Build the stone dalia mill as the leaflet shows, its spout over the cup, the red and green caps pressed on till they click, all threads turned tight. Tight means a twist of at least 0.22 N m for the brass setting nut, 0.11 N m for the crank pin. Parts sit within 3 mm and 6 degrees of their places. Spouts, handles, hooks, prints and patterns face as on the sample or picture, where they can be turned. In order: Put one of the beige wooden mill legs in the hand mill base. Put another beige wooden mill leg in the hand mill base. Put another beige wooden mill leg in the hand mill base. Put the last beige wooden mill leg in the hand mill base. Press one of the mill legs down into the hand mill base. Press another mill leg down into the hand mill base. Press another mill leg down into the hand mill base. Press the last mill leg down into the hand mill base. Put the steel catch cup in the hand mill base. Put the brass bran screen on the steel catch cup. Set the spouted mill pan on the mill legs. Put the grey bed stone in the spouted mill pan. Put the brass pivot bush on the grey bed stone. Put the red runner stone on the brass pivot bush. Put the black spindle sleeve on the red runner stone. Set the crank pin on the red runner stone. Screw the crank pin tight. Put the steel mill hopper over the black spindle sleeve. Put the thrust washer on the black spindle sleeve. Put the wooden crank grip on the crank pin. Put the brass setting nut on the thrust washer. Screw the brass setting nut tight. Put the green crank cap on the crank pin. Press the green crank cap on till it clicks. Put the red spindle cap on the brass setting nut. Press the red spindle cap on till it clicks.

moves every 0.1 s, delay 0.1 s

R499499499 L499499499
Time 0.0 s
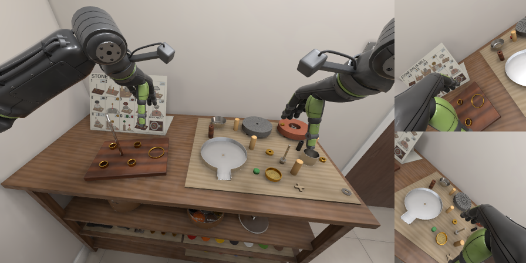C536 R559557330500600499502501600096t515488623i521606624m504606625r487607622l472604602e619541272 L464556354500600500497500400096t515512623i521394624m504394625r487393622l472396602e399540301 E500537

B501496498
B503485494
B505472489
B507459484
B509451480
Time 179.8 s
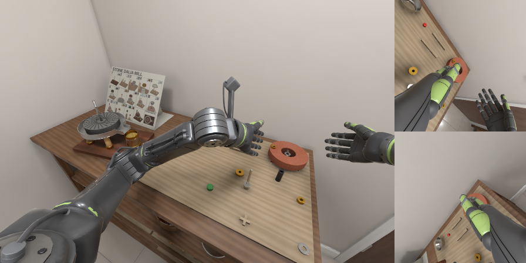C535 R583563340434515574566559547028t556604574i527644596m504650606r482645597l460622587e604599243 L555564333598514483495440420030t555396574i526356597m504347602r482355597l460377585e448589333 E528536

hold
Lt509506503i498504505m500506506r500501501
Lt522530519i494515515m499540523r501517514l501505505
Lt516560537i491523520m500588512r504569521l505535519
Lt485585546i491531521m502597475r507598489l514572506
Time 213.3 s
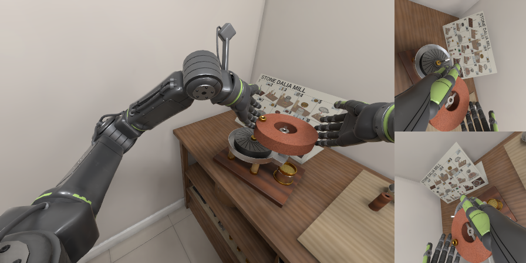C535 R559543333436516575565563542030t556604574i527644596m504654602r482646596l460624584e609575252 L550542338597515484497437422030t555396574i527356597m505347602r482355598l460378586e444565338 E528536

R484495537505502505500 L507495528498509494500l503511510
R483495544505503505500r499482516l504490510 L506494535499510493500
R482494547505503505500r499481517 L506495538499510493500
R482495547505504505500 L507496538498510494500r500513512l503511511
R482497544505504505500 L508498535497510494500
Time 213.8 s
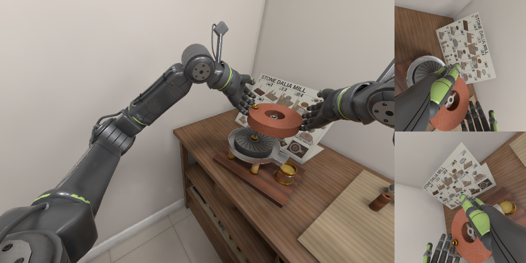C536 R558543351443516581569563536030t556604574i527644596m504654602r482646597l460624584e602573261 L549542357595516474490438423030t555396574i527356597m505347602r482355597l460377585e442567338 E528536

R483501540504503505500 L509500530497509494500
R485503531504501504500l504490510e481500514 L510503520497507494500l504511511
R487503519e488503508 L511503506l504511511
R488501508505498505500r499481516e492507504 L511502494498504494500
R488498503l503490510e494506503
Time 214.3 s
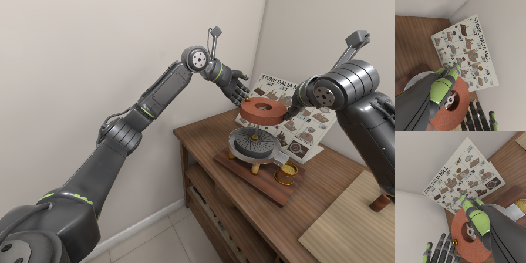C536 R557547368451517585572563529030t556604574i527644596m504654602r482645597l460623585e593570269 L549546375593515466483437425030t555396574i527356597m505347602r482355597l460377585e447567337 E528536

Re495506502
Lr500514513l504511511
L512493488497504494500
Rr498482515 L512493488
hold
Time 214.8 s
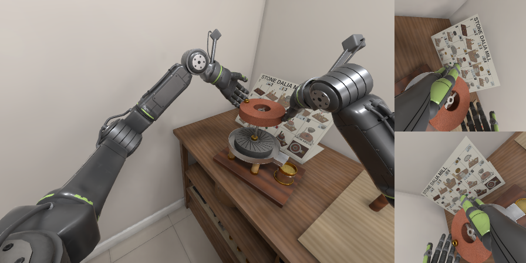C536 R557548369452517586572563529030t556604574i527644596m504654602r483644598l460622586e593570269 L549547376593516466483437424030t555396574i527356597m505347602r483355597l460376584e447568338 E528536

Rr498483515
R488494501l504491509 L511493487
R489497501505497506500 L512496487497504495500
R490500501505498507500 L512499488497504496500r500514513
R490501502506498507500l504491509 L513501488498504496500l504511510
R490501502506497506500 L512501488498504496500
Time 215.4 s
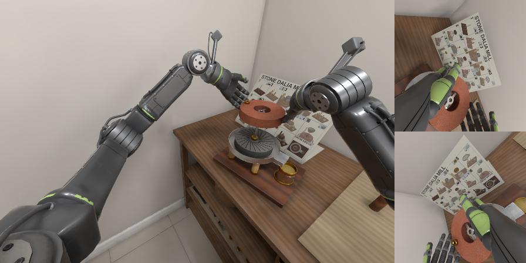C536 R557549368452516586572564528030t556604574i527644596m504654602r482645598l460623585e593572269 L549548376592517465483437425030t555396574i527356597m505347602r482355597l460377585e447568338 E528536

R489501502 L512500487l504511511
R489500502 L511500487r500514513l504512511
R489499502 L511500487
R488498502l504492508 L511498488
R488496502r498483515 L511496488
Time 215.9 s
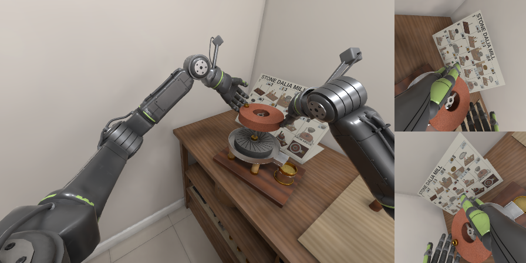C536 R558553368452515587571565528030t556604574i527644596m504654602r482645598l460623585e593575268 L550552376592518465484437424030t555396574i527356597m505347602r483355597l460377585e447570337 E528536

Lr499514513
Ll504512511
hold
R488496502 L511495487
R488501502 L511501487
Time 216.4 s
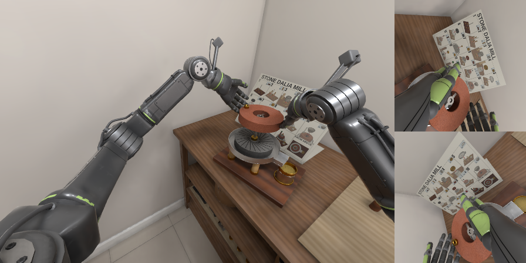C536 R557554368452515587571565528030t556604574i527644596m504654602r482645597l460623585e593576268 L550553376592518465484437424030t555396574i527356597m505347602r482355598l460377585e447570337 E528536

R489509502 L511510487l503512512
R489518503 L511519487
R488525503e498523492 L511525487
R488525502 L511526487l504512511
R488520502 L511521487r500513513l504511510
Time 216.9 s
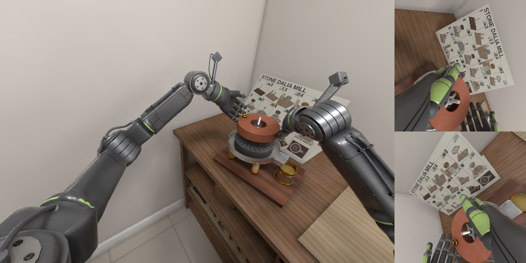C536 R558566368452515587571565528030t556604574i527644596m504654602r482645597l460623585e594582265 L550565376592518465484437424030t555396574i527356597m505347602r482355598l459377585e445576336 E528536

R488512502 L511513487e503512497
R488505502 L511506487l504511511
R488501502 L511503487
R488500503r499483515 L511501488
R489499503 L511500488496504495500l504511511
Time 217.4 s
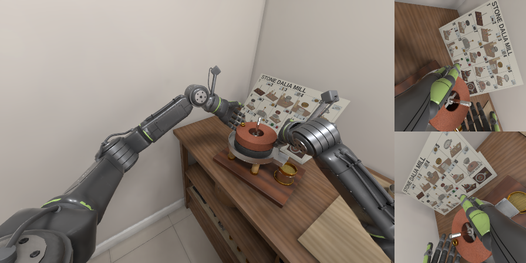C536 R558574368452515587571565528030t556604574i527644596m504654602r482645597l460623585e594588262 L550574376592518465483437424030t555396574i527356597m505347602r482355598l460377585e442581334 E528536

R489499502505497505500 L511499489496503495500r501514513l504512511
R490499502504497505500r498483515 L510500489
R491499502 L510501490496503495500r499514512
Lr498512511l502510509
R490498503r496484514 L511498489r497511510
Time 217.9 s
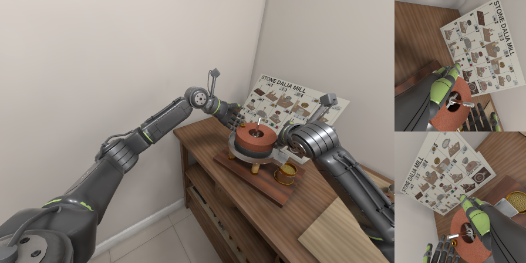C535 R558576368453515587571565528030t556604574i527644596m504654602r485644599l462622586e594589262 L550575377592518465484437424030t555396574i527356597m505347602r485358600l462379588e443581335 E528536

Rr495485513l501493507 Lr496510509l501508507
Rl501493506 Lr496510508
R490498503504497505500r494486512l500494506 L510498490496503496500r495509508l500507506
R493498502503498504500 L508498492497502497500r495509508
R495498501502498504500r494487511l500494506 L505498494r495510508l500507506
R497499499502499503500r494488510l500496504 L503498496498501497500r495509508
R498498498502499503500 L501498497498501498500
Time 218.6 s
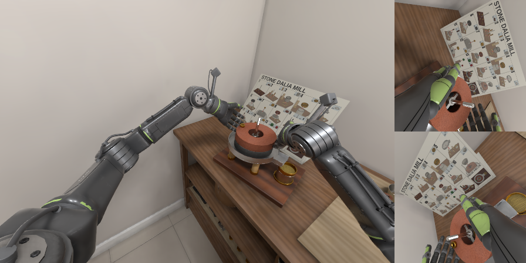C535 R559576369453516587572564527030t556604574i527644596m504654602r483641601l461620588e594589262 L549575377592519465484437424030t555396574i527356597m505347602r483358600l461380588e442581335 E528536

R499497498502499503500l501497503 L500496497498501498500
R500494497 L500492498498501498500r497506505l501503503
R499488497501499502500e503494501 L500487497r498504504l501502502
R498479497r498493506l501500500e503488504 L500478496r499503503l501501501
R499469496r499494505l501501499 L499469497r500502502
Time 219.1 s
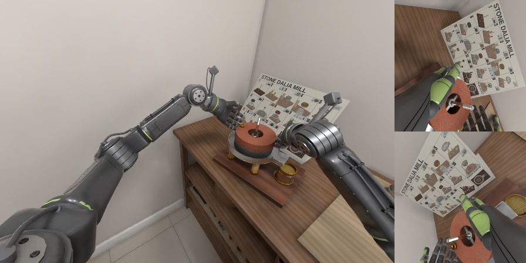C536 R560573368453516587572564527030t556604574i527644596m504654602r478638604l461617592e595586262 L548572378592519465484437424030t555396574i527356597m505347602r479361603l461383591e442579335 E528536

R501465495r499495504l500505495 L498465500r501501502l501500500
R506467494r503506495l499505494 L495468504r502494494l499495495
R507475495r504509492 L495475504r503493493l499494495
R504487497r504510491l499502498 L498486501l499495495
Rr502506493l499501499 Lr501497497l499497497
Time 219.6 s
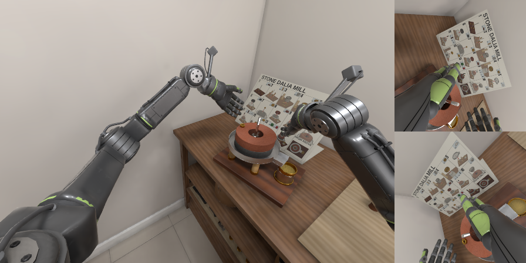C535 R561559366452515587571565528030t556604574i527644596m504654602r480638604l461622586e596580265 L546558379592518465483436425030t555396574i527356597m505347602r481358601l461380588e445573337 E528536

Rr501504496
hold
hold
R501499498
R502499498 L501499498
R502499498
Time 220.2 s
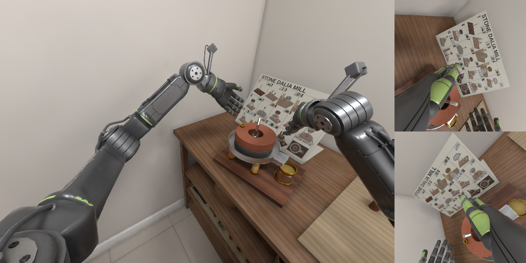C536 R561558366452515587571565528030t556604574i527644596m504654602r482645597l460623585e596579265 L546557380592518464483436425030t555396574i527356597m505347602r482355598l460377585e445572337 E528536

hold
R501499498
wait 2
R500495498e502494499 L501495498e500494500
R500488498e502487499 L501488498e500487500
R500479498e500480500 L500479499e501480500
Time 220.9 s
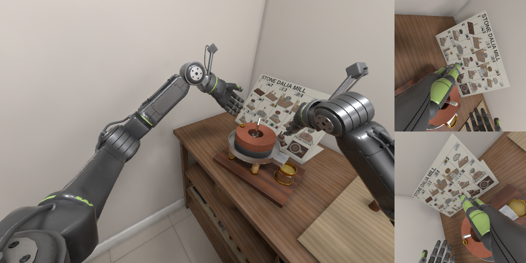C536 R562558366452515587571565528030t556604574i527644596m504654602r482645597l460623585e597579264 L547557379592518464483436425030t555396574i527356597m505347602r482355598l460377585e445572337 E528536

R500474499e499476501 L500473499e502476501
R500470499e499474502 L500469498e503474501
R500473498e499476501 L500473498e503476501
R500476498e500478500 L500477498e502478500
R501478499e500479500 L500479498e501479500
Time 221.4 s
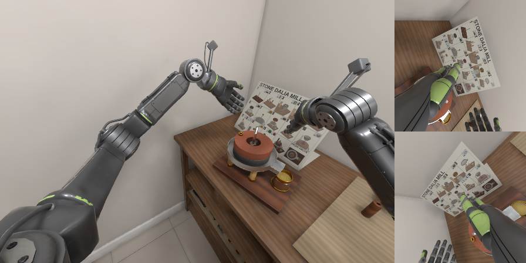C536 R562557366452515587571565528030t556604574i527644596m504654602r482645597l460623585e597577265 L546555379592518464483436425030t555396574i527356597m505347602r482355598l460377585e445570337 E528536

R501479499e500480500 L500479499e501479500
R500481498e500482499 L500481499e501481500
R500487498e500486498 L500487498e500485499
hold
L501499498
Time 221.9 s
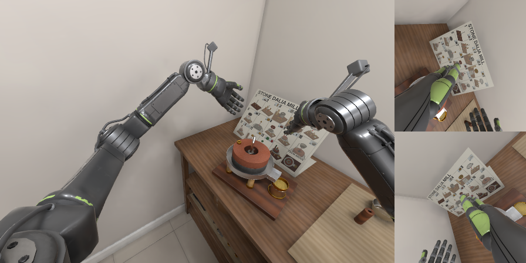C536 R562558366452515587571565528030t556604574i527644596m504654602r482645597l460623585e597579264 L546557379592518464483436425030t555396574i527356597m505347602r482355598l460377585e444572337 E528536

hold
hold
hold
B500498499
B500492493
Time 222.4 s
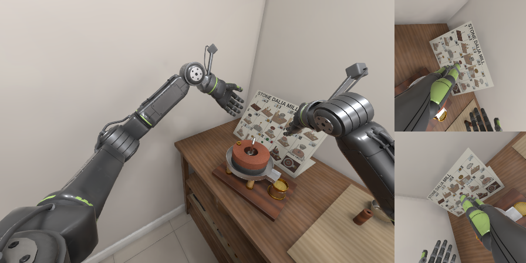C536 R562559366452515587571565528030t556604574i527644596m504654602r482645597l460623585e597579264 L546557379592518464483436425030t555396574i527356597m505347602r482355598l460377585e445572337 E528536

B499482483
B498471472
B497461462
B496453454
B496446448
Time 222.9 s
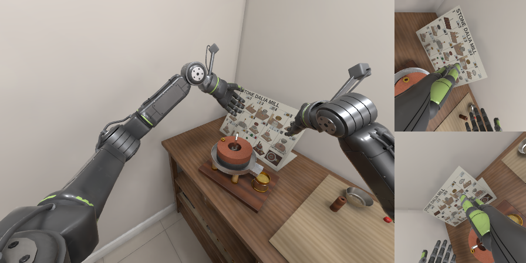C536 R563559365453515587571565527030t556604574i527644596m504654602r482645597l460623585e599580262 L548557378592517464483436425030t555396574i527356597m505347602r482355598l460377585e447572336 E528536

B495441444
B494438441
B494437439
B494438439
R499498498 B494440440
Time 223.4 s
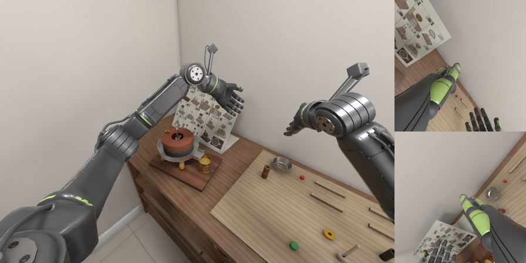C536 R562559365452515587571565528030t556604574i527644596m504654602r482645597l460623585e597579263 L547557379592518464483436425030t555396574i527356597m505347602r482355598l460377585e444572336 E528536

B495444445
B496450452
B497457459
B497466467
B498476477
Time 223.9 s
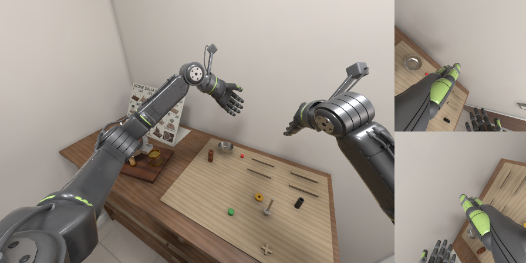C535 R561558365452515587570565528030t556604574i527644596m504654602r482645597l460623585e597579263 L546557379592518464483436425030t555396574i527356597m505347602r482355598l460377585e445572337 E528536

L495499501 B499487487
hold
hold
hold
hold
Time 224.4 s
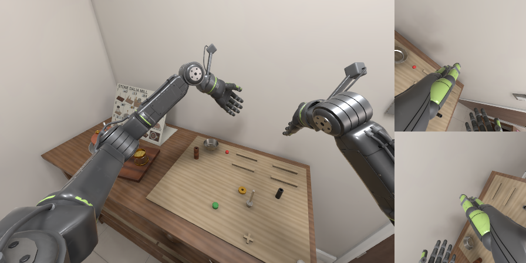C536 R561559366452515587571565528030t556604574i527644596m504654602r482645597l460623585e597579264 L546557380592517465483436425030t555396574i527356597m505347602r482355598l460377585e444572337 E528536

hold
hold
hold
hold
hold
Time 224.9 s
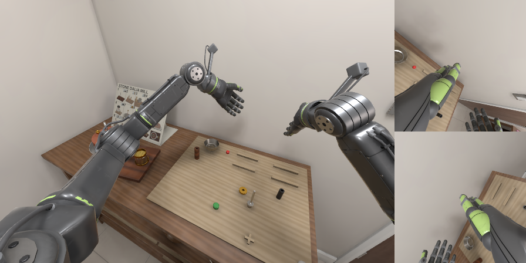C535 R562558365452515587571565528030t556604574i527644596m504654602r482645597l460623585e597579264 L547557379592518464483436425030t555396574i527356597m505347602r482355598l460377585e444572337 E528536

L500499498t502501501i500501502
R501499498 Lt518516510i499509509m500505505r500505505l500501501
Lt522544528i498518517m501519515r502545523l501515512
Lt504574544i498527521m501531520r506590507l510558517
Lt462590542i498526517m501539517r507594469l517580489
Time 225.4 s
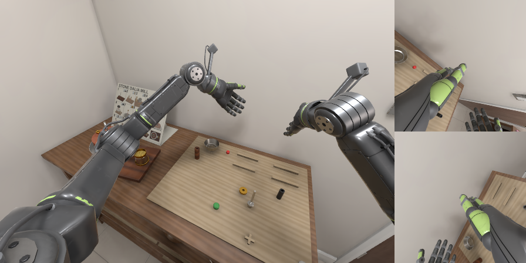C536 R562559365452515587571565528030t556604574i527644596m504654602r482645597l460623585e597579264 L547557379592518464483436425043t575422591i526368609m505359612r483381616l461386593e444572337 E528536

Lt441577524m501528509r506558449l516565462
Li499512505m501516503r502518460l512527462
Lt475522497l506503482
Lt491508498i500503502r500500494l501500494
Lt496503499l501500496
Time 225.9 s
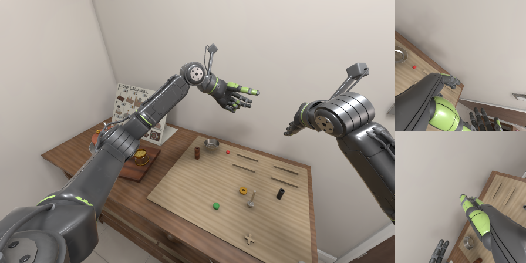C536 R562559365452515587571565528030t556604574i527644596m504654602r482645597l460623585e597579264 L547557379592518464483436425096t518511624i524394623m507393625r490460568l478461564e444572337 E528536

Lr500500499l501500498
R502499496499499499500 L501501498501501501500t499490501i500516501m500511500l500500498
R506499492498496497500 L504505495503503503500t500488501i500516501m500513500
R512500488496493494500 L509511492506506506500t500487501i500513500m500512500
R517501483494491491500 L513518489509509509500t500491500i500512500m500512500
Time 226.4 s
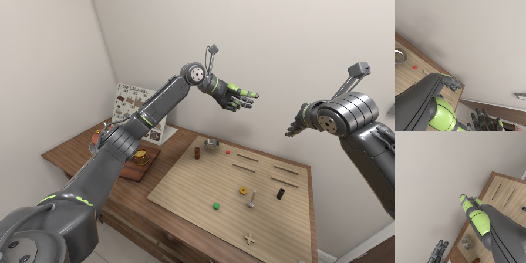C536 R563559364449518584572564529030t556604574i527644596m504654602r482645597l460623585e600578261 L548559378590521462483438423082t515504624i524409625m507404625r490460566l478461560e446572337 E528536

R520502480493489489500 L516523486510510511500i500512500m500512500
R520502479493488488500 L516524486511510512500i500506500m500512500
R519502479493488488500 L515523486511511512500t500496499i500505500m500505500
R519502479493488488500 L515523486511511512500t500489500i500502500m500505500
R519502480492488489500e515486486 L516523486511511511500t500493501i500505500r500500499
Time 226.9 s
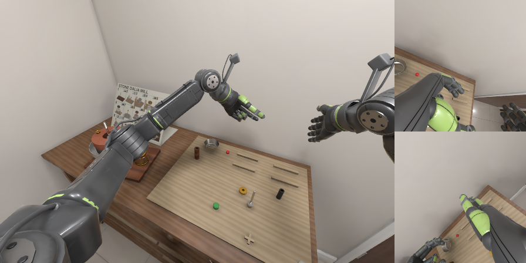C536 R573562353440540569577552537030t556604574i527644596m504654602r482645597l460623585e608574253 L555573371575547453478450416060t515494624i524420625m506419625r490460566l478461559e453571337 E528536

R519502480492488489500 L516524486511511511500t500498500i500501500r501500500
R518502480492488488500 L516524486511511512500t500497499r501500500
R518502480493488488500 L515523486511510512500t501488498i499505499m500506499r500500499l501499499
R518502480493488488500 L515523486511510511500t500498500i500499500m500501500r499500500l501500500
R518502480492488488500 L515524485511511510500t500500501m500499500
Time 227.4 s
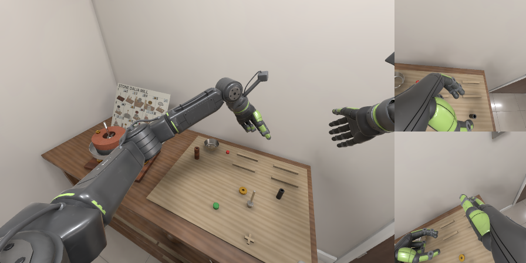C536 R582564343438560550578543546030t556604574i527644596m504654602r482645597l460623585e613568248 L562586365555568452471462412047t515485624i524423625m506422625r491460566l479461559e461571337 E528536

R517503481493488488500 L515524485512511510500t499504501l500500501
R517503481494488488500 L515524485513510509500t500501500e518499497
R516503480495488487500 L515524485514510508500
R516503480496488487500 L515524485514511508500
R516503480497489486500 L515524485513511508500
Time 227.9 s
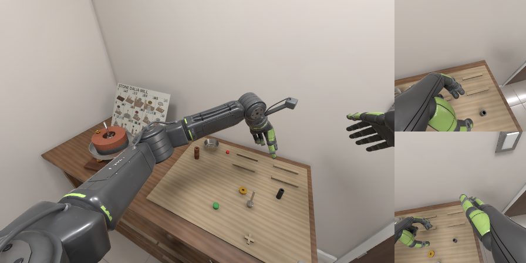C535 R591567332445578528574532559030t556604574i527644596m504654602r482645597l460623585e617564242 L569600358533586462459477412048t515485625i524422625m507422625r490460566l479461560e470571335 E528536

R516503480498488486500 L515525485513511508500
R515503480498488486500 L514525485513511508500
R515503480498488487500 L514525485513510508500
R515503480498488486500 L514525485514510508500
R515504480497489486500 L514525485514511508500
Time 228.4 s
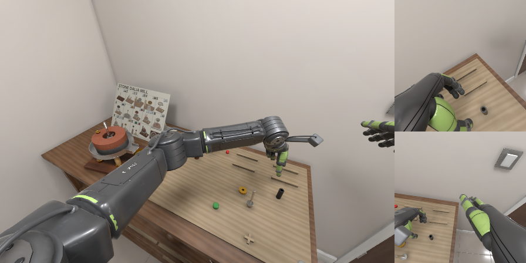C535 R602570320464592512565515575030t556604574i527644596m504654602r482645597l460623585e622563231 L578616350511598483443492418048t515485625i524422625m507422625r490460566l479461560e482574330 E528536

R515504480497489486500 L512526486512510507500e519504490
R515503480498488487500 L509528489509507505500
R515503480498488487500 L505526493506504503500
R515503480497488486500 L501521496
R513503482498489487500 L499513499501501500500
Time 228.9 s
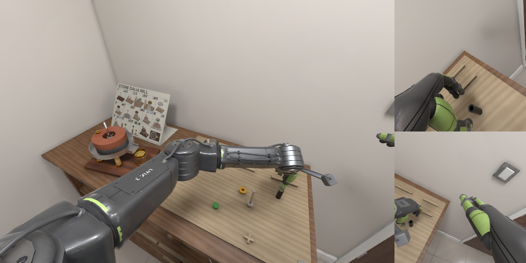C535 R611573310484599503551505586030t556604574i527644596m504654602r482645597l460623585e624562223 L583630345500600499433499426048t515485625i524422625m507422625r490460566l479461560e488577327 E528536

R509503486498492490500 L498505500
R506502490499495494500
R502500495
hold
R498498500500500500500
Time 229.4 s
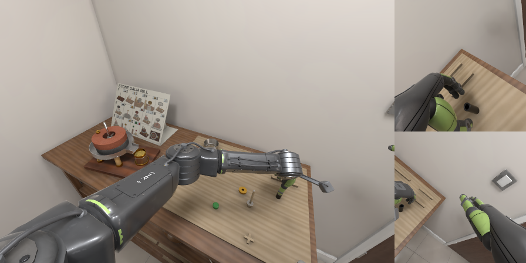C535 R617574303500600499540501592030t556604574i527644596m504654602r482645597l460623585e625562216 L583634345500600500432500427048t515485625i524422625m507422625r490460566l479461560e489579326 E528536

hold
hold
hold
R497498500e500497501 L498499500
L497499500
hold
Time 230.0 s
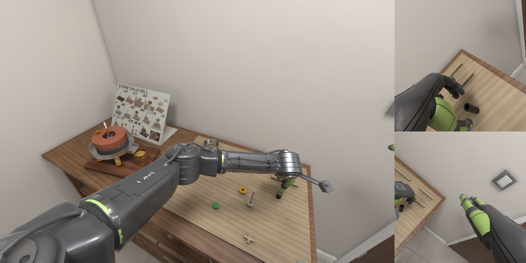C535 R616574303499600499540501592030t556604574i527644596m504654602r482645597l460623585e625561216 L583634346500600500432500427048t515485625i524422625m507422625r490460566l479461560e488579326 E528536

hold
hold
L500506500t500490500i500509500m500509500
L501513500500499499500t500487500i500512500m500512500
L500517500t500488500i500512500m500512500
